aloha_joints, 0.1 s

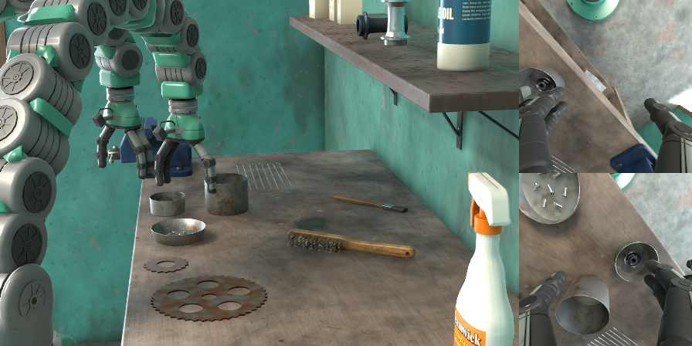R joints -8 13 -3 16 6 25 -78, 664 -77 955, 0 0 -100, 2 100 0, 112, tips 0 -65 145, 12 64 147, -12 64 146. L joints -24 12 9 16 -17 26 -76, 666 104 966, 0 3 -100, 2 100 3, 112, tips 0 65 145, 12 -64 147, -12 -63 147. Camera -682 -1196 1423, 80 55 -25, 57 -82 -2
[-0.411, 0.217, 0.166, 0.273, -0.301, 0.462, -1.329, 0.88, 0.000, 0.065, 0.145, 0.012, -0.064, 0.147, -0.012, -0.063, 0.147, -0.145, 0.223, -0.060, 0.286, 0.096, 0.441, -1.359, 0.89, 0.000, -0.065, 0.145, 0.012, 0.064, 0.147, -0.012, 0.064, 0.146]

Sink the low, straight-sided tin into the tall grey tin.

[-0.418, 0.219, 0.162, 0.273, -0.295, 0.460, -1.318, 0.88, 0.000, 0.065, 0.145, 0.012, -0.064, 0.147, -0.012, -0.064, 0.146, -0.134, 0.223, -0.061, 0.287, 0.085, 0.442, -1.366, 0.89, 0.000, -0.065, 0.145, 0.012, 0.064, 0.146, -0.012, 0.064, 0.146]
